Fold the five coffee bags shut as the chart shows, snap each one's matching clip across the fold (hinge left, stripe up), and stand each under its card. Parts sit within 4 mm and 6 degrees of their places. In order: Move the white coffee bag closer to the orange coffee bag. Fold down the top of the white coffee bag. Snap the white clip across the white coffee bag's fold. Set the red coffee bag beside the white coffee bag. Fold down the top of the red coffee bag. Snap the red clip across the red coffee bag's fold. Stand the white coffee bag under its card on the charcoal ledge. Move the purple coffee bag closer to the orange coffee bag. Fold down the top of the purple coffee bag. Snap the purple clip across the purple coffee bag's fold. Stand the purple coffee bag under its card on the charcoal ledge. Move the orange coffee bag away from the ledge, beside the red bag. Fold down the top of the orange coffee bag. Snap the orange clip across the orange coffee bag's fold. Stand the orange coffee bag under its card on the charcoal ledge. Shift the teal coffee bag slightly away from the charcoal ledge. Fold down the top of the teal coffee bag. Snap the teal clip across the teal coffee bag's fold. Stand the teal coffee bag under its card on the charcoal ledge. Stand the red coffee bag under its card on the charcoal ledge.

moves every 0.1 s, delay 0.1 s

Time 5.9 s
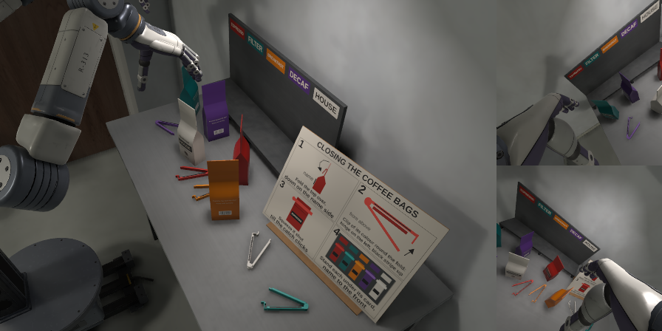C545 R457610424500600500588500548096t515488623i521606624m504606625r487607622l472604602e411611350 L410620534500600500412500452096t515512623i521394624m504394625r487393622l472396602e324610559

hold
R500497500 L500497500
R500491500e500491500 L500491500e500491500
R500482500e500482500 L500482500e500482500
R499475500e500477501 L500475500e500477500
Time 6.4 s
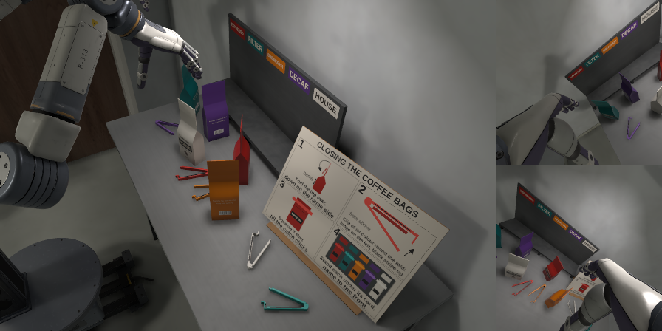C545 R457608425500600500588500548096t515488623i521606624m504606625r487607622l472604602e411610351 L410618534500600500412500452096t515512623i521394624m504394625r487393622l472396602e324609559

R499474500e500477502 L499474500e501477499
R500477500e500478501 L500477500e501478499
R501481500e500480500 L500481500e500480500
R501482500e500481499 L500482500e500481501
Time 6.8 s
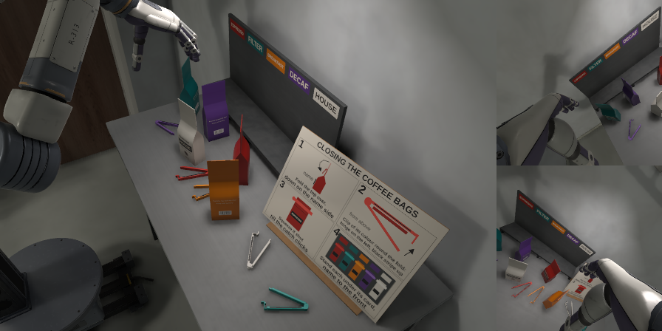C545 R457597425500600500588500548096t515488623i521606624m504606625r487607622l472604602e411600351 L410607534500600500412500452096t515512623i521394624m504394625r487393622l472396602e324599559

R500486500e500483497 L500486500e499483502
hold
hold
hold
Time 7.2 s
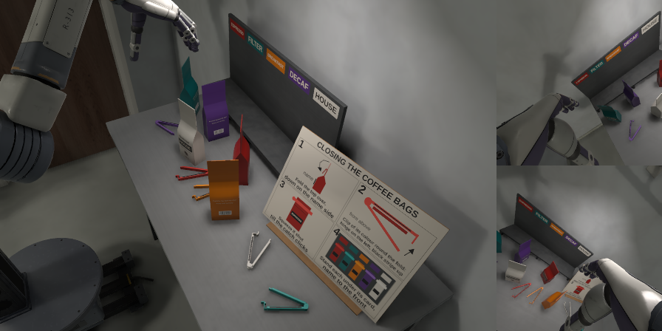C545 R457593424500600500588500548096t515488623i521606624m504606625r487607622l472604602e411593350 L409603534500600500412500452096t515512623i521394624m504394625r487393622l472396602e324593559

hold
hold
B501500498
B503500491
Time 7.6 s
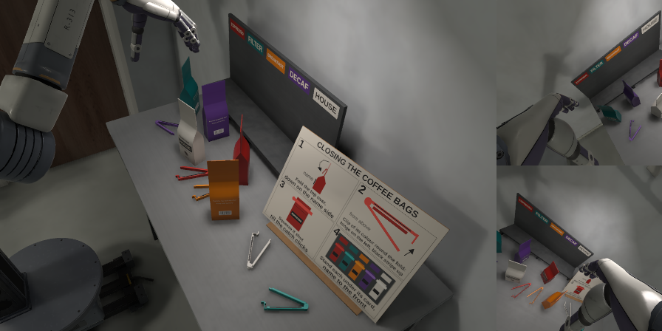C545 R457593425500600500588500548096t515488623i521606624m504606625r487607622l472604602e411594351 L410603534500600500412500452096t515512623i521394624m504394625r487393622l472396602e324593559

B508500478
B514500463
B519501449
B523502439
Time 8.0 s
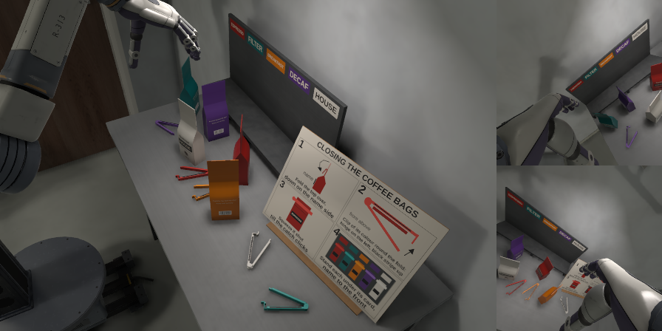C545 R459593414500600500591500541096t515488623i521606624m504606625r487607622l472604602e409594345 L421603526500600500409500459096t515512623i521394624m504394625r487393622l472396602e335593559

B527502432
L500500500 B528504428
B528506426
B527507427
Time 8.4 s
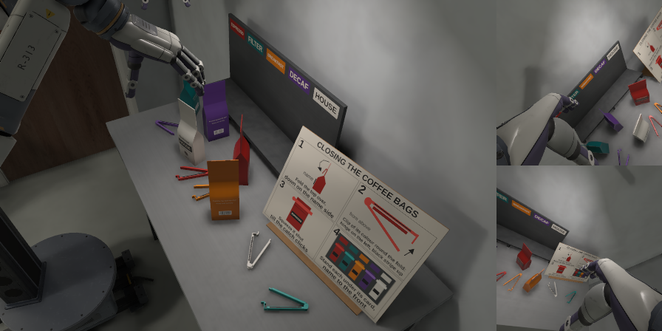C545 R463593386500600500598500521096t515488623i521606624m504606625r487607622l472604602e400594330 L449603504499600500402499479096t515512623i521394624m504394625r487393622l472396602e369593554

B525508431
B522509437
B518508448
B514506460
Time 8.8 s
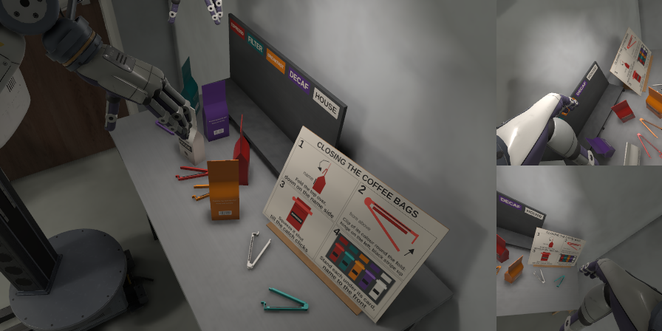C545 R460593362500600500600500501096t515488623i521606624m504606625r487607622l472604602e386594319 L469603481499600500400499498096t515512623i521394624m504394625r487393622l472396602e402593545

B508505473
B503503487
hold
hold
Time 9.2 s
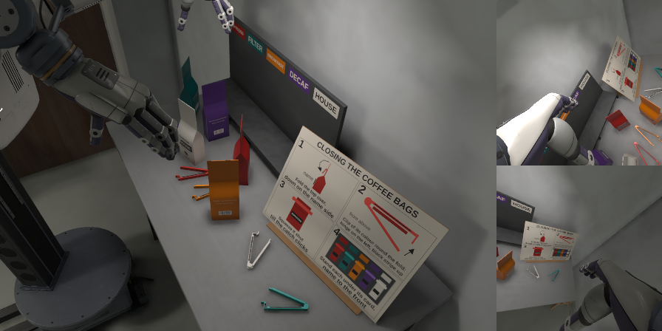C545 R457593354500600500600500495096t515488623i521606624m504606625r487607622l472604602e378594316 L474603472499600500400499505096t515512623i521394624m504394625r487393622l472396602e415593539

hold
hold
hold
R500500500
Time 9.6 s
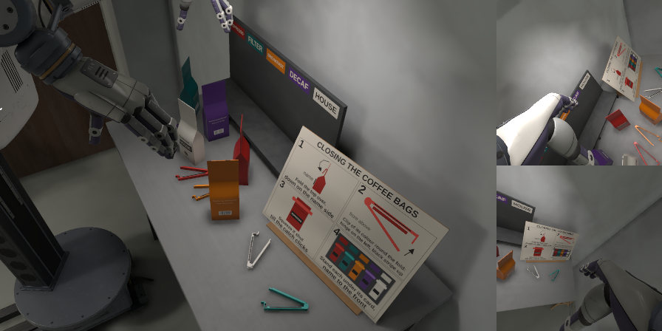C545 R457593355500600500600500495096t515488623i521606624m504606625r487607622l472604602e379594316 L474603472500600500400500505096t515512623i521394624m504394625r487393622l472396602e415593539

hold
hold
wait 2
Li499500500m500504500
Li498500500m500524497r500516501l500505502
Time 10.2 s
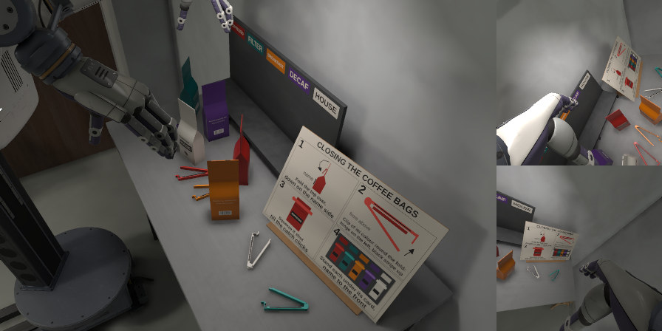C545 R457593355500600500600500495096t515488623i521606624m504606625r487607622l472604602e379594316 L474603472500600500400500505096t515512623i521394624m504394625r487393622l472396602e415593539

Li496500500m501550480r500544493l502529507
Li495500500m502554456r502562465l506558491
Lm502534457r503547448l507558463
Lm501512474r502519458l505532455
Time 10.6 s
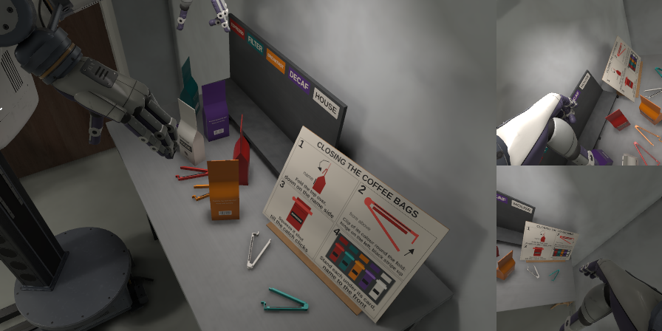C545 R457593355500600500600500495096t515488623i521606624m504606625r487607622l472604602e379594316 L474603472500600500400500505078t515512623i517394624m505444604r488440612l474429608e415593539

Lr501503481l501507467
Lm500501495r500500497l500500490
Lr500500498l501500498
Lr500500498l500500498
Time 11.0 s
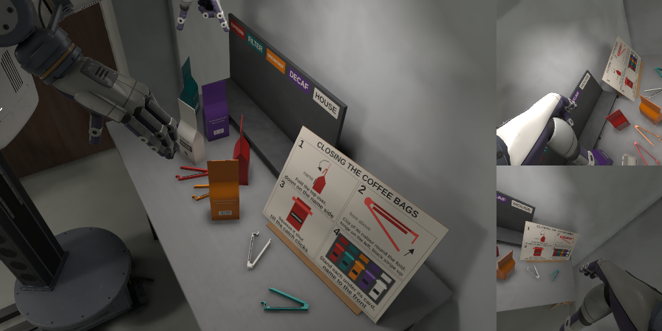C545 R457593355500600500600500495096t515488623i521606624m504606625r487607622l472604602e379594316 L474603472500600500400500505071t515512623i515396624m506456577r490460570l479462562e415593539

Ri501500500m501500500r500484501l500495502 Ll500499497
Ri502500500r500456492l502471507 Lr500500498l500500498
Ri502500500m502500500r502438465l506442491 Lr500500498l500500499
Rr503453448l507442463 Lr500500498
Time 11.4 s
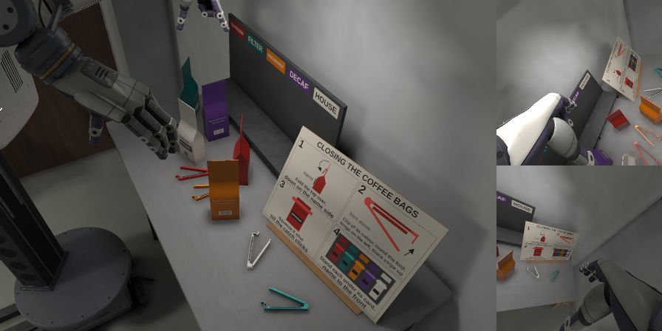C545 R457593355500600500600500495096t515488623i522605624m505606625r487586622l472594606e379594316 L474603472500600500400500505071t515512623i515396624m506456574r490460568l479461560e415593539

Rr502479458l505468455
Rl501493470
Rl500501487
R500500501t500503501i501496501m500496500r500501496 Lt500497501i500503501
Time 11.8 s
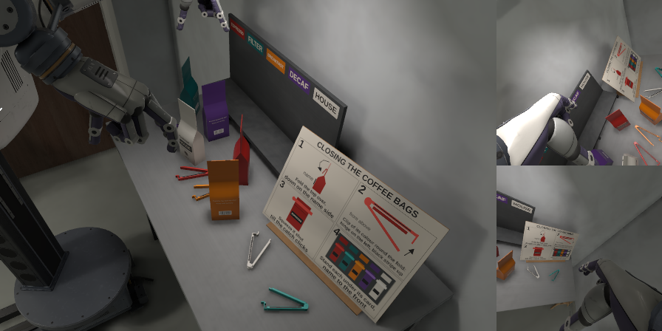C545 R457593355500600500600500495096t515488623i523606624m506606625r490539570l479539565e379594316 L474603472500600500400500505071t515512623i515396624m506456574r490460566l478461559e415593539

R500505510500498500500t500512501i500485501m500488500 Lt500488501i500512501
R500512523500496500500m500488500l500500499 Lt500489501i500512501
R499519536500493500500t500512500i500489500m500488500 Lt500487500i500511499
R499523546500491500500t500511500i500489500m500488500 Lt500489500i500510500
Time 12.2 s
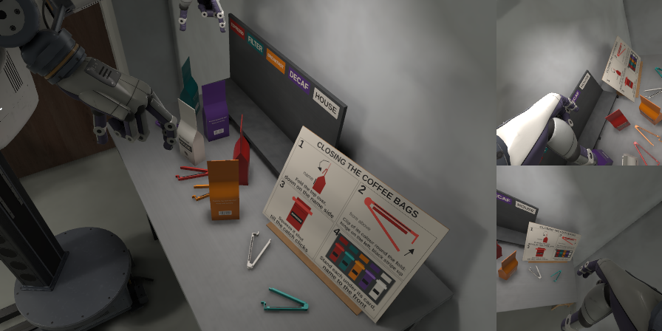C545 R457595359500600500600500497081t515498625i523592626m506596625r490540567l479539560e380594316 L474603472500600500400500505055t515502625i515407626m506456574r490460566l478461559e415593539

R499526552500491500500t500513500i500488500m500488500 Lt500488500i500511500
R499528556500490500500t500513500i500489500m500488500e518504512 Lt500487500i500512500
R499528556500489500500t500511500i500488500m500488500e519503514 Lt500489500i500511500
R499528555501489500500t500510500i500489500m500488500 Lt500491500i500505500
